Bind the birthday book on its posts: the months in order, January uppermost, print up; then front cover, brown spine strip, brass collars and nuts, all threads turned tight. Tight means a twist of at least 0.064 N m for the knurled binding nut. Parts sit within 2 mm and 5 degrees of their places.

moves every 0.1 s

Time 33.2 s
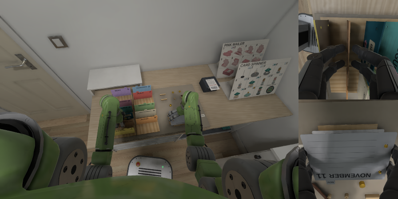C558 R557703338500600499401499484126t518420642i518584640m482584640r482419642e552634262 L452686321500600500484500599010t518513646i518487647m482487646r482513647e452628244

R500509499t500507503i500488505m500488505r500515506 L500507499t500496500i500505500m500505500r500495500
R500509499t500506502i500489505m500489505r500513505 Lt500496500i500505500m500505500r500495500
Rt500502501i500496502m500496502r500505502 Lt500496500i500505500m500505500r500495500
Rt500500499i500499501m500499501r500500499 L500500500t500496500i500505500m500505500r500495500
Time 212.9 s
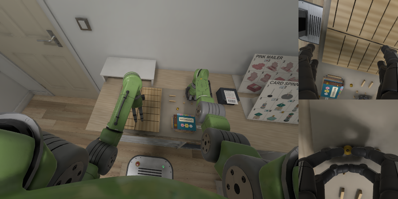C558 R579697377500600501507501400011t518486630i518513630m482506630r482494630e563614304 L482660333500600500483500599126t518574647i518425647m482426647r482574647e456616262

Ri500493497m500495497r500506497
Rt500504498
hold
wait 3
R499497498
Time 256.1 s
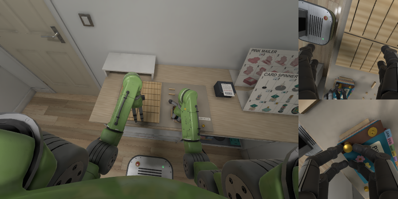C558 R548686332500600500552500585016t518484647i518516647m482507644r482492644e550641257 L482661334500600500483500599126t518574647i518425647m482426647r482574647e456617263

R502499508500442500500t500498500i500502500m500503500r500497500
R501499509500439500500t500497500i500503500m500504500r500496500
R499499508500439500500i500502500m500506501r500495501
R497499508500440499500m500507502r500494502
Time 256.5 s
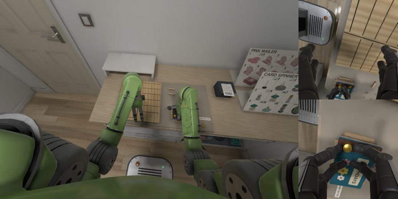C558 R549686336500600500472500596022t518481647i518519647m482511644r482488644e550640260 L482661333500600500483500599126t518574647i518425647m482426647r482574647e456617263

R495499507500440500500m500507502r500494502
R493499506500439500500r500495502
R492500504500439500500m500503501
R491500502500440500500r500498501
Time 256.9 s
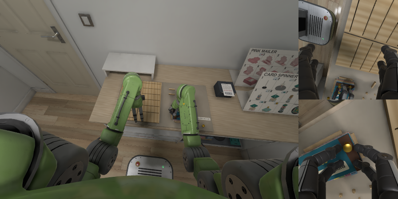C558 R546686338500600500409500542023t518480647i518519647m482518646r482482646e549638263 L482661333500600500483500599126t518574647i518425647m482426647r482574647e456617263

R491499501500440500500
R491499499500440500500m500501500r500499500
R491499497500440500500
R492500495500440500500
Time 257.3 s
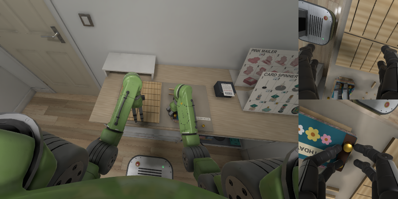C558 R543686338500600500409500459023t518480647i518519647m482519646r482481647e549637263 L482661333500600500483500599126t518574647i518425647m482426647r482574647e456617263

R493499493501440500500
R494499491500439500500
R496499491500439500500
R498500491500440499500
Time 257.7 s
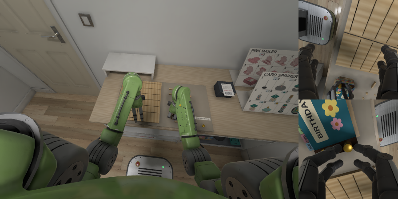C558 R540686336500600500471500404023t518480647i518519647m482519646r482481647e548635260 L482661333500600500483500599126t518574647i518425647m482426647r482574647e456617263

R500500490500440499500
R501500489500440500500
R503499490500439500500
R504499492500443500500
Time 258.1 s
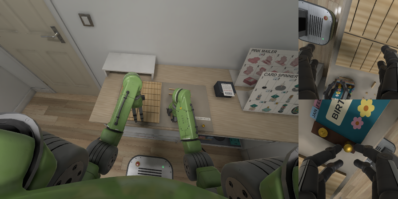C558 R541686332500600500552500415023t518480647i518519647m482519646r482481647e549634256 L482661333500600500483500599126t518574647i518425647m482426647r482574647e456617263

R503499495500463500500
R502500497500485500500
R501500499
hold
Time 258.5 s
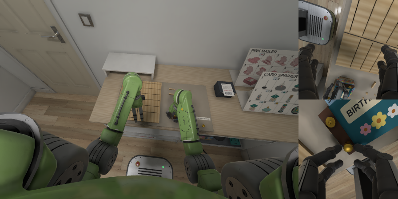C558 R542686331500600500577500437023t518480647i518519647m482519646r482481647e549633254 L482661334500600500483500599126t518574647i518425647m482426647r482574647e456617263

hold
hold
Rt500506500i500495500m500496500r500505500
R500499499499501500500
Ri500495500m500496500r500505500
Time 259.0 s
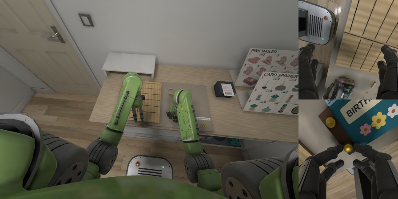C558 R542686331500600500577500436016t518484647i518516647m482517646r482484647e549633255 L482661334500600500483500599126t518574647i518425647m482426647r482574647e456617263

R500499500500504500500t500504498i500495498m500496498r500504498
R498500501500521500500t500511495i500485493m500487494r500513494
R496500504500539500500t500516492i500477489m500480491r500520490
R496499506500549500500i500480491m500485494r500515493
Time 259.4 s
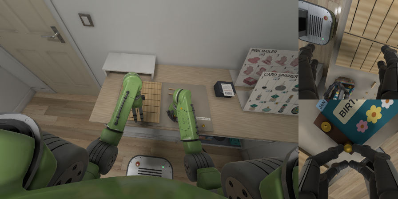C558 R541686332500600499556499417012t518486646i518514646m482506642r482495642e549633256 L482661334500600500483500599126t518574647i518425647m482426647r482574647e456617263

R497499507501551500500t501515494i500479491
R499499507501552500500
R500499507500552500500t500514494i500480491r500510496
R502499507500552500500t500513495i500481492m500492497r500509497
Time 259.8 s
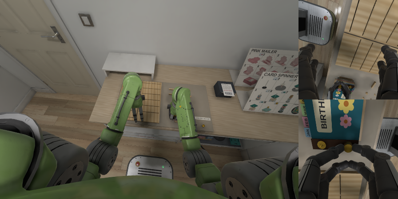C558 R540686335500600500487500401012t518486646i518514646m482506642r482495642e549635259 L482661333500600500483500599126t518574647i518425647m482426647r482574647e456617263

R503499506500548500500t500509497i500486495m500494498r500506498
R502499504500532500500t500503499i500495499m500498499r500502499
R501499501500514500500t500499500i500501500m500500499r500500499
Rm500501499r500499499
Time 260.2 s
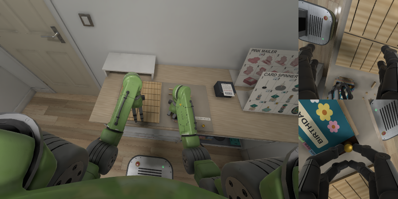C558 R541686337500600500444500417015t518485647i518516647m482507643r482494643e549636261 L482661333500600500483500599126t518574647i518425647m482426647r482574647e456617263

Rt500498499i500501499m500502499r500498499
Rt500498500i500502500m500502500r500498500
Rt500497499i500503499m500503500r500497500
Rt500498500i500502500
Ri500501500m500506502r500494502
Rm500507503r500493503
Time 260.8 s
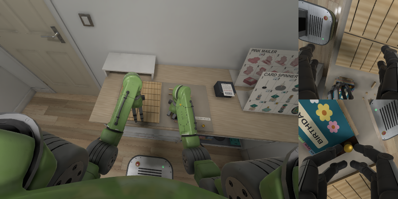C558 R541686337500600500444500417022t518481646i518519646m482512643r482489643e548636261 L482661333500600500483500599126t518574647i518425647m482426647r482574647e456617263

Rt500499500m500507503r500493503
Rt500502500i500498500m500502502r500498502
R499499499500501500500t500504500i500496500m500498501r500502501
R499499499501501500500i500496500m500497501
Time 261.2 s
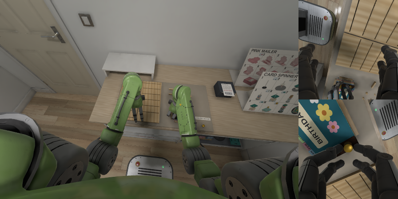C558 R541686337500600500443500417019t518483646i518518646m482517646r482484646e548636261 L482661333500600500483500599126t518574647i518425647m482426647r482574647e456617263

Rt500504500i500496500m500496500r500504500
R500500499500501500500t500499500i500495500m500496500r500504500
Ri500501500m500495500r500504500
Ri500501500m500496500r500504500
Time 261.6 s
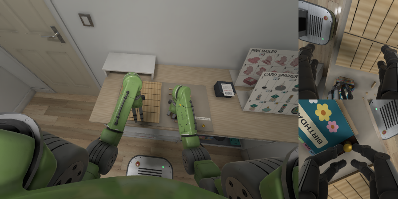C558 R541686337500600500442500418016t518483647i518516647m482512646r482489646e548636261 L482661333500600500483500599126t518574647i518425647m482426647r482574647e456617263

Rm500495500r500504500
R500499499500501500500m500495500r500504500
Rm500495500r500504500
R500499499500502500500t500506498i500490496m500492496r500508496
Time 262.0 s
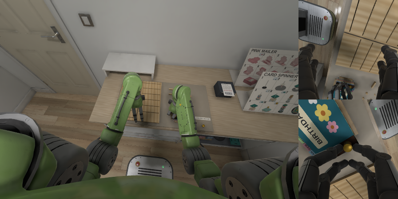C558 R541686337500600500442500419018t518483646i518517647m482507647r482493647e548636261 L482661333500600500483500599126t518574647i518425647m482426647r482574647e456617263

R501500500500509500500t500520491i500471485m500474484r500526484
R502500501501518500500t500502499i500497499m500496498r500504498
R503499502501522500500t500514494i500480491m500479489r500521489
R503499502500523500500t500526486i500464478m500464474r500536475
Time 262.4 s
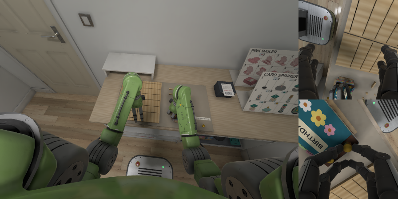C558 R541686337500600500426500432013t518485646i518514646m482505646r482494646e549636261 L482661333500600500483500599126t518574647i518425647m482426647r482574647e456617263

R503499502500523500500t500532480i500456468m500457464r500543464
R503499502500523500500i500457469r500542466
R503499501500522500500r500542466
R503499501500522500500t501530482i500457469
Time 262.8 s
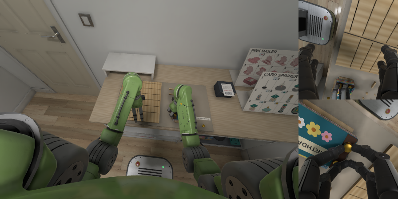C558 R543686338500600500409500459011t518487645i518513645m482504645r482495645e549637263 L482661333500600500483500599126t518574647i518425647m482426647r482574647e456617263

R503499500500523500500
R504499500500523500500
R504499500500523500500
R503499500500521499500
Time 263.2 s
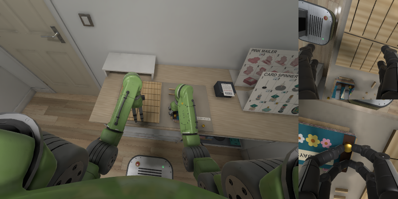C558 R544686339500600500400500490011t518487645i518513645m482504645r482496645e549637263 L482661333500600500483500599126t518574647i518425647m482426647r482574647e456617263

R502499499500514499500
hold
hold
hold
Rt500516493i500475488m500475486r500524486
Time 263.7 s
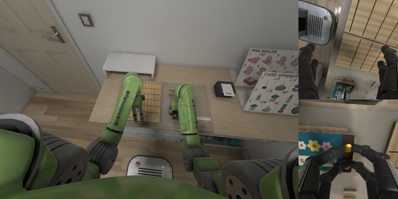C558 R545686339500600500400500502012t518486645i518513646m482505646r482495645e549637263 L482661333500600500483500599126t518574647i518425647m482426647r482574647e456617263

Rt500501500i500499500m500499500r500501500
Rt500499500i500501500m500501500r500499500
Rt500499499m500501499r500499499
Rt500499499i500501499m500501499r500499499
Rt500498500i500502500m500502500r500498500
Rt501492500i500507500m500511500r500489500
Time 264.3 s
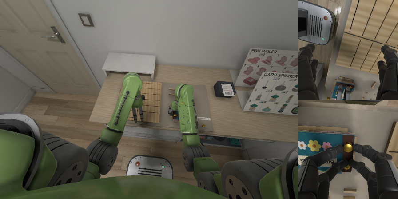C558 R545686339500600500400500502017t518483645i518517646m482508646r482492645e549637263 L482661333500600500483500599126t518574647i518425647m482426647r482574647e456617263

Rt501492501i500507501m500513501r500487501
Rt500495501i500504501m500511501r500489501
Rt500500501
Rt500502500m500503500r500497500
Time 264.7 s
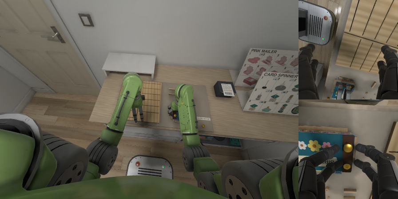C558 R545686339500600500400500502030t518476646i518522647m482520647r482480646e549637263 L482661333500600500483500599126t518574647i518425647m482426647r482574647e456617263

Rt500502500
Rr500499500
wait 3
R500495499
R500488499
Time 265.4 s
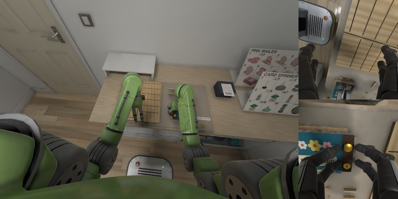C558 R545685339500600500400500502028t518478646i518522647m482522647r482478646e549637263 L482661333500600500483500599126t518574647i518425647m482426647r482574647e456617263

R509484495501491500500
R525486489500476500500
R539491482500463500500
R546495479500456500500
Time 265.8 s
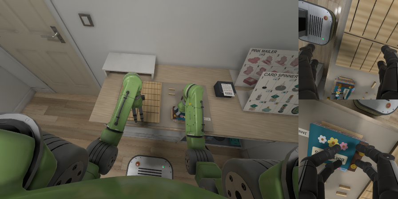C558 R556680334500600501406500466028t518478646i518522647m482522647r482478646e551636260 L482661333500600500483500599126t518574647i518425647m482426647r482574647e456617263

R549499478500453500500
R549500478500453499500
R549500478500453499500
R549500478500452499500
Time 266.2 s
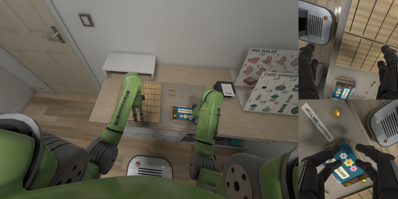C558 R576680326499600501446500416028t518478646i518522647m482522647r482478646e553634254 L482661334500600500483500599126t518574647i518425647m482426647r482574647e456617263

R544507480500457499500
R535521484500465498500
R523528489500477498500
R513525494500487499500
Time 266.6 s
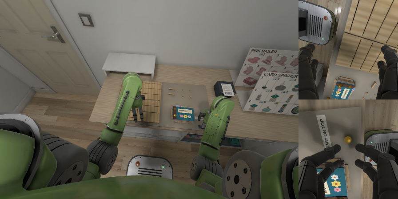C558 R589688320499600500487500401028t518478646i518522647m482522647r482478646e554634251 L482661334500600500483500599126t518574647i518425647m482426647r482574647e456617263

R505516497
R501507499500498499500
hold
hold
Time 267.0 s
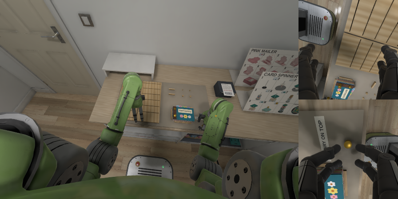C558 R589691320500600500490500400028t518478646i518522647m482522647r482478646e555635251 L482661334500600500483500599126t518574647i518425647m482426647r482574647e456617263

hold
R500505499
R500511500
R499512499
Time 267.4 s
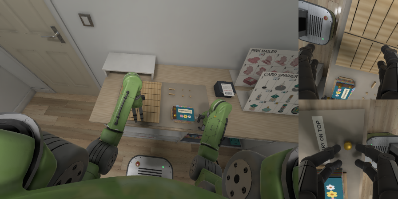C558 R590694320500600500490500401028t518478646i518522647m482522647r482478646e555635251 L482661334500600500483500599126t518574647i518425647m482426647r482574647e456617263

R499510499t500502500i500497500m500497500r500502500
Rt500504500i500494500m500495500r500504500
Rr500504500
Rt500504500i500494499m500495500r500504500
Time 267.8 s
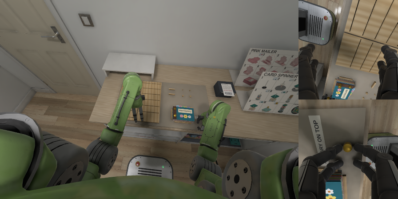C558 R589696320500600500490500401021t518482646i518518647m482517647r482482646e555636251 L482661334500600500483500599126t518574647i518425647m482426647r482574647e456617263

R500501500t500504500i500494499m500495500r500504500
Rt500504500i500494500m500495500r500504500
Rt500499500i500501500m500495500r500504500
Ri500501500m500494500r500504500
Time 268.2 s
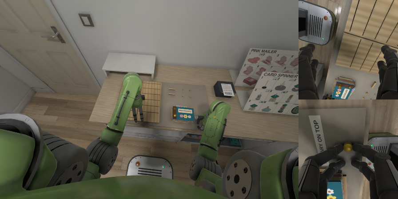C558 R590696320500600500490500401017t518483646i518516647m482513647r482486646e555636251 L482661334500600500483500599126t518574647i518425647m482426647r482574647e456617263

Rm500495500r500504500
Rm500494500r500505500
Rr500505500
Rm500493499r500505500
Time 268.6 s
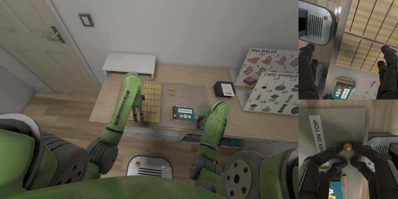C558 R590696320500600500490500400018t518483646i518516647m482511648r482492647e555636252 L482661334500600500483500599126t518574647i518425647m482426647r482574647e456617264

Rm500492499r500505500
R500501500t500505498i500492497m500491496r500506497
Rt500511496i500483494m500484492r500513493
Rt500515494i500478490m500479488r500519489
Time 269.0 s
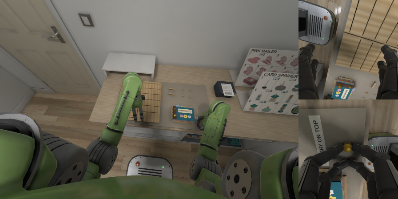C558 R589696320500600500490500400013t518485646i518513646m482506646r482495645e555636251 L482661334500600500483500599126t518574647i518425647m482426647r482574647e456617263

hold
Ri500480491
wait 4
R500499499
R500496499
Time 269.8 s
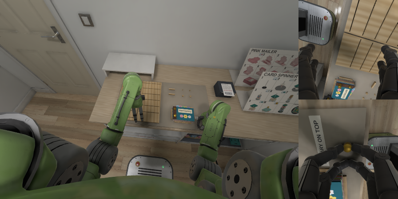C558 R589696320500600500490500401012t518485646i518513646m482506646r482495645e554636251 L482661334500600500483500599126t518574647i518425647m482426647r482574647e456617263

R499491499
R499484499
R498478500
R493468503500497500500
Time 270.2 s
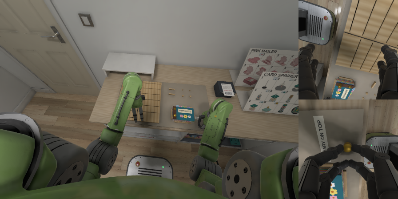C558 R589691320500600500490500401012t518485646i518513646m482506646r482495645e554635251 L482661334500600500483500599126t518574647i518425647m482426647r482574647e456617263

R485462507500492500500
R469472514500484500500
R456488520499478500500
R448498523499474500500
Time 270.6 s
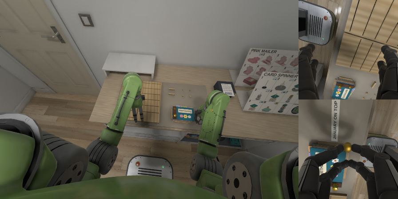C558 R578680325501600500510500400012t518485646i518513646m482506646r482495645e554631253 L482661334500600500483500599126t518574647i518425647m482426647r482574647e456617263

R447500524500473500500
R447500525500473501500
R448500524500474501500
R449502524501474501500
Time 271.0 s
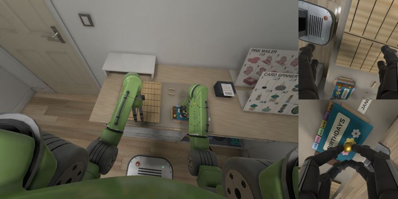C558 R557680335501600499545499411012t518485646i518513646m482506646r482495645e551630260 L482661334500600500483500599126t518574647i518425647m482426647r482574647e456617263

R452505522501475501500
R463506517501481501500
R475506511501487501500
R488504505
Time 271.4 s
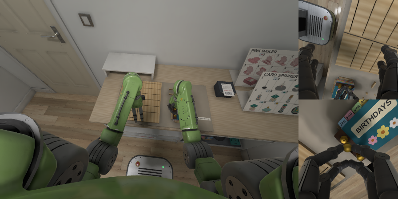C558 R542683342501600500568499427012t518485646i518513646m482506646r482495645e548630266 L482661333500600500483500599126t518574647i518425647m482426647r482574647e456617263

hold
R500500499500500500500
hold
hold
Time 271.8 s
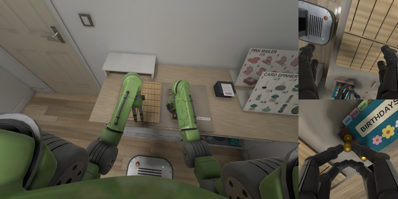C558 R540683343501600500570500428012t518485646i518513646m482506646r482495645e548630267 L482661333500600500483500599126t518574647i518425647m482426647r482574647e456617263

hold
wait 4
R503500501
R506501504500500501500
R507501504
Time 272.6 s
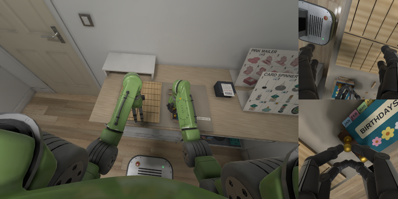C558 R541684344500600500569500428012t518485646i518513646m482506646r482495645e548630267 L482661333500600500483500599126t518574647i518425647m482426647r482574647e456617263

R505502503
R503503501
R501503500
R500502499
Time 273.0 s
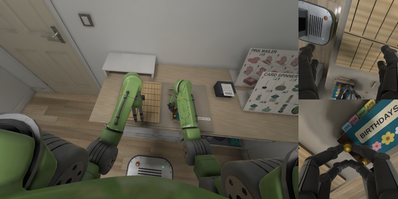C558 R543685345499600500569500428012t518485646i518513646m482506646r482495645e549630268 L482661333500600500483500599126t518574647i518425647m482426647r482574647e456617263

R500502499
R500502499
hold
hold
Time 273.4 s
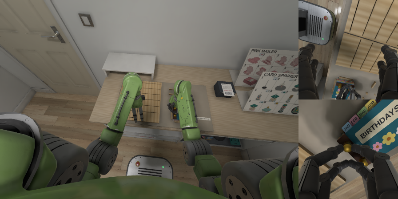C558 R543686345500600500570500428012t518485646i518513646m482506646r482495645e549630268 L482661334500600500483500599126t518574647i518425647m482426647r482574647e456617263

R499500501500511500500
R498500502500525500500t500514494i500481492
R497500505500542500500
R497500507500554500500
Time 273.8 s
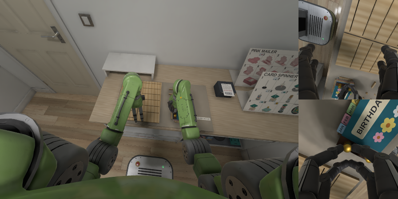C558 R542686346500600500534500406012t518485646i518513646m482506646r482495645e548631269 L482661334500600500483500599126t518574647i518425647m482426647r482574647e456617263

R498500509500560500500
R500501509500561500500
R502500509500561500500
R504500508501562500500
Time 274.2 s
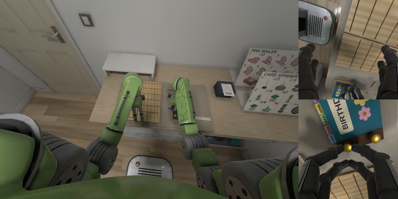C558 R542686350500600500451500413012t518485645i518513646m482506646r482495645e548632274 L482661334500600500483500599126t518574647i518425647m482426647r482574647e456617263

R506501507501562500500
R507500506500562501500
R509500504500561501500
R510501502500561500500
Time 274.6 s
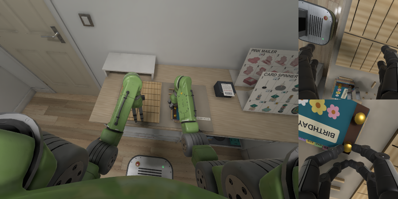C558 R545686353500600500402500481012t518485645i518514646m482506646r482495645e549632276 L482661333500600500483500599126t518574647i518425647m482426647r482574647e456617263

R510500500501562500500
R510500498501562500500
R509501496500562500500
R508501494500561500500
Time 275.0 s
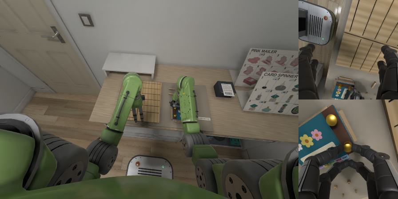C558 R549686352500600500422500563012t518485645i518513646m482506646r482495645e550634276 L482661334500600500483500599126t518574647i518425647m482426647r482574647e456617263

R507500492500561500500
R506501491501562500500
R504501490501562500500
R501501490500562500500
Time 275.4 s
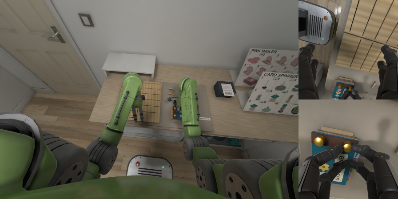C558 R551686349500600501497499600012t518485645i518513646m482506646r482495645e551636273 L482661334500600500483500599126t518574647i518425647m482426647r482574647e456617263

R499501490500562500500
R498501491500558500500t500510496i500485494m500485493r500514493
R498501494500538500500t500504499i500495498m500495498r500505498
R499501497500516500500t500499500i500501500m500501500r500499500
